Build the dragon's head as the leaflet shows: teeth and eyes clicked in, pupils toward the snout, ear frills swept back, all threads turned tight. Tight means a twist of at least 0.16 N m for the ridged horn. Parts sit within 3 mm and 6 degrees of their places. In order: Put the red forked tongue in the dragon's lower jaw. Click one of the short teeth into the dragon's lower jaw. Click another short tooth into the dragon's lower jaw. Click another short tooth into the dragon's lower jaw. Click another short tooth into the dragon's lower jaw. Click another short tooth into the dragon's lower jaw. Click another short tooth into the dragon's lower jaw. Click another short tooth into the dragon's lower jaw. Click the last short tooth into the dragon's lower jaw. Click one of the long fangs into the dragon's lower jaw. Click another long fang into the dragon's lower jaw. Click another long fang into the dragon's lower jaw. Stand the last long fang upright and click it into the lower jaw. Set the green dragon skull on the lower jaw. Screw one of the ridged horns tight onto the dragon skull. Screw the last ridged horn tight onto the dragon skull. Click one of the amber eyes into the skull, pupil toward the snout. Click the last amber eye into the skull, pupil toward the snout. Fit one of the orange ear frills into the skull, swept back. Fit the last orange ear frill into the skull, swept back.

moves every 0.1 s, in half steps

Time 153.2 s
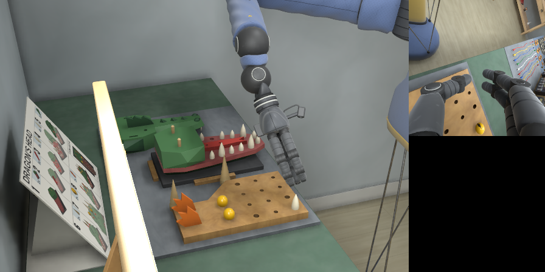C529 R548668504531576443485445418022t500477676i515521678m485522678e526587663

R499506487534470533500
R501508486535472531500
R502510487534476529500
R502512487533480527500
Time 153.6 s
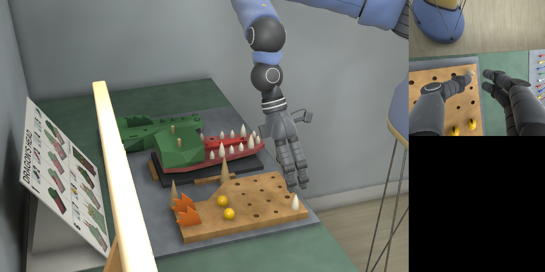C529 R548671502522592467512464407022t500477676i515521678m485522678e521568638

R502512487532482525500
R502510487529484522500e504432381
R503508489526488520500e507444395
R503508493518492515500e505466427
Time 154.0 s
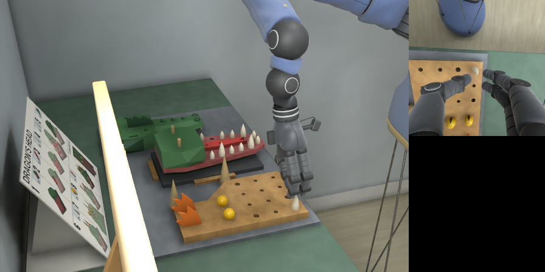C529 R547674501510599487525485404022t500477676i515521678m485522678e521554615

R502510496510496508500e501488460
R502520499e498506480
R502528499
R503530498
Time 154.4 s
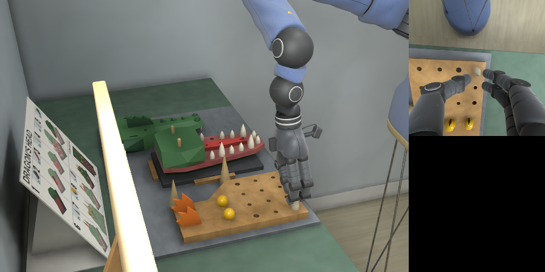C529 R547678501508599490527488404022t500477676i515521678m485522678e521553609

R504526495
R502516496
R503510498
hold
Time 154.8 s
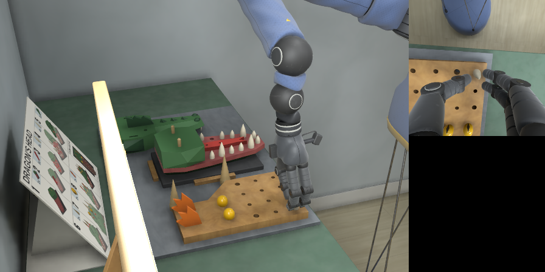C529 R547682500508599490527488404022t500477676i515521678m485522678e520556607

hold
hold
R502500499t500504500i500495500m500495500
R503504498
Rt500505500i500495500m500494500
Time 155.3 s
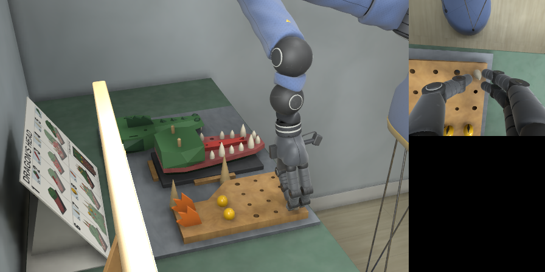C529 R547683500508599490527488404017t500480676i515518678m485519678e520557607

Rt500504500i500495500m500494500
R502498499t500504500i500495500m500494500
Rt500504500i500495500m500494500
Rt500499500i500499500m500494500
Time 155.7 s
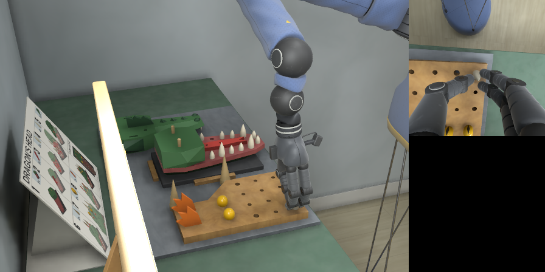C529 R547683500508599490527488404008t500483677i515515679m485512678e520557607

Rt500501500i500498499m500497500
Rt500504499i500495498m500498499
Rt500508497i500493497m500496497
Rt500510496i500491497m500495497
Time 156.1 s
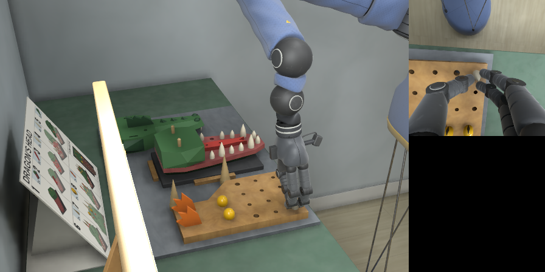C529 R547683501508599490527488404004t500484677i515514679m485508677e520557607

hold
R502494499i500490497m500497499
R502490499i500489496
R502484499
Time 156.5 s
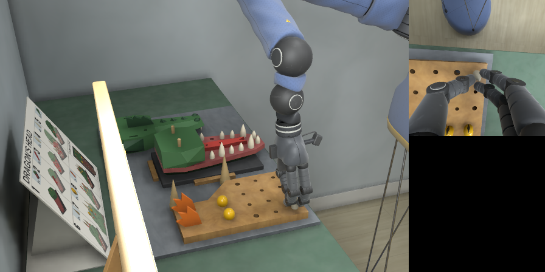C529 R547682501508599490527488404001t500486676i515515679m485504675e520557608

R502476499
R501456502
R497440507e515460521
R486432523e519454540
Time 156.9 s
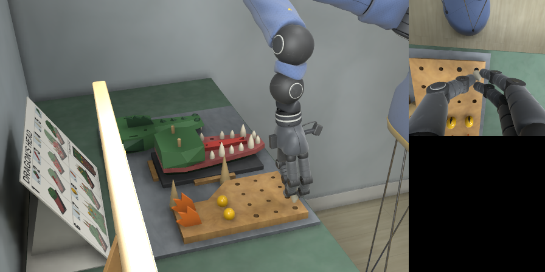C529 R547674501508599490526488404001t500486676i515515679m485503675e522551610

R475436543e521462562
R460450566e520476584
R448468580e519488594
R443482588e518498596
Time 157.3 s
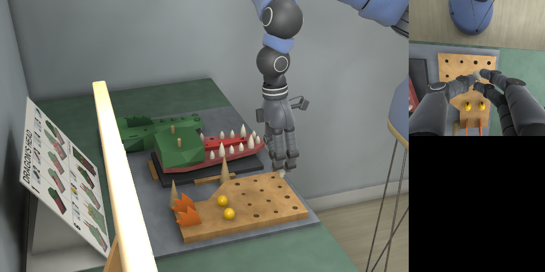C529 R539664514508599489527488404001t500486676i515515679m485503675e526545627

R441492589e521504593
R441496589e522506587
R442498591e523508584
R442498591e525506581
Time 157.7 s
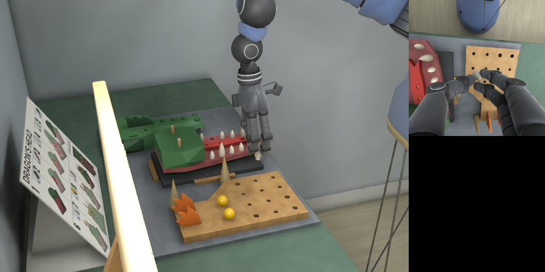C529 R525663534508599489527488404001t500486676i515515679m485503675e531546646

R442500591
R442498591
R441498592
R442498591e530504561
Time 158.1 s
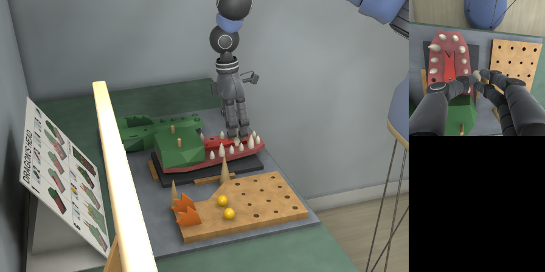C529 R513663554509599489527487404001t500486676i515515679m485503675e537548663

R441498589
R445496584
R450502579
R460514561
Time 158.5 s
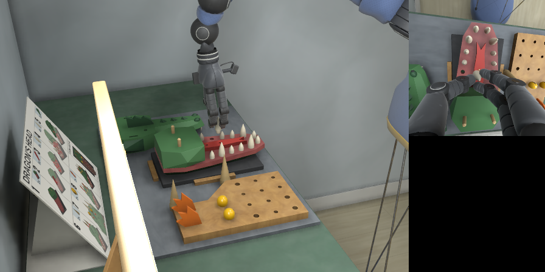C529 R500663573509599489527487404001t500486676i515515679m485503675e543550675

R474528541e503516517
R486532520
R499530505
R503516498
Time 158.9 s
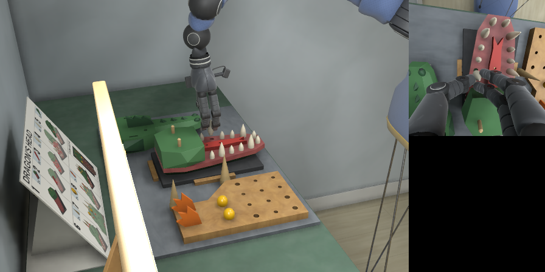C529 R496670579509599490527488404001t500486676i515515679m485503675e543553677

hold
hold
hold
R503502498
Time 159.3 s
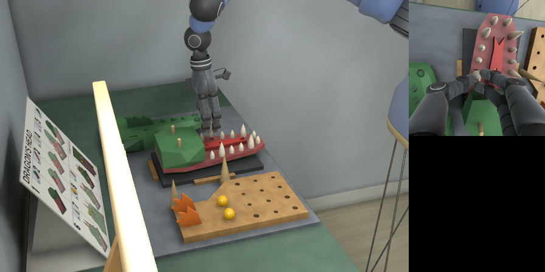C529 R496671579508599490527488404001t500486676i515515679m485503675e543553677

R505504497
R505506497
R503504498
R502506499
